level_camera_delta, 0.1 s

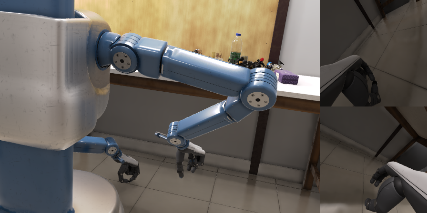R 187 716 1394, 5 100 5, 65 -7 76, 55, tips 22 28 177, 33 105 178, 9 104 178, -14 57 94, -30 55 85. L -110 955 1670, -1 100 0, -76 0 -65, 5, tips 24 -46 155, 26 -83 157, 9 -63 92, -14 -60 82, -31 -59 74. Camera 1040, 2 28 96, 100 -8 0

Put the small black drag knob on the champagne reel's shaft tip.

R500500500500500500501t500500500i500500500m500500500r500500500l500500500 L480466492499503501495t500496498i501504498m500500500r500500500l501500500
